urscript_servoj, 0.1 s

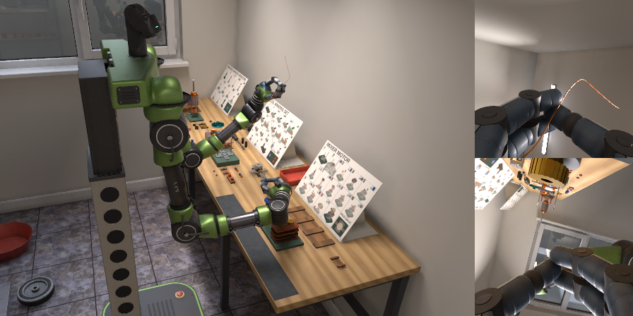R joints 8 0 99 94 -64 165, 516 -49 207, -5 99 -14, -93 -10 -36, 0, tips 0 -3 144, 12 5 146, -12 6 146. L joints 1 20 107 153 -42 99, 607 79 577, 27 -83 49, 5 52 85, 0, tips 0 0 142, 12 -1 145, -12 -2 145. Torso joints 610. Base. Camera -110 -1357 1074, 31 83 -47, 94 -34 3
servoj([0.1463, 0.0041, 1.7242, 1.6325, -1.1084, 2.8810]) # right
rq_move(255) # right
set_thumb([0.000, -0.003, 0.144]) # right
set_index([0.012, 0.005, 0.146]) # right
set_middle([-0.012, 0.006, 0.146]) # right
servoj([0.0155, 0.3513, 1.8664, 2.6665, -0.7350, 1.7315]) # left
rq_move(255) # left
set_thumb([0.000, 0.000, 0.142]) # left
set_index([0.012, -0.001, 0.145]) # left
set_middle([-0.012, -0.002, 0.145]) # left
set_torso([0.610])
set_base([0.000, 0.000, 0.0000])

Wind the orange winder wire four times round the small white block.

servoj([0.1459, 0.0040, 1.7255, 1.6301, -1.1077, 2.8816]) # right
set_index([0.012, 0.004, 0.145]) # right
set_middle([-0.012, 0.005, 0.146]) # right
servoj([0.0156, 0.3514, 1.8655, 2.6667, -0.7355, 1.7314]) # left
set_thumb([0.000, -0.014, 0.133]) # left
set_index([0.012, 0.013, 0.137]) # left
set_middle([-0.012, 0.013, 0.137]) # left
set_base([0.000, 0.000, 0.0001])
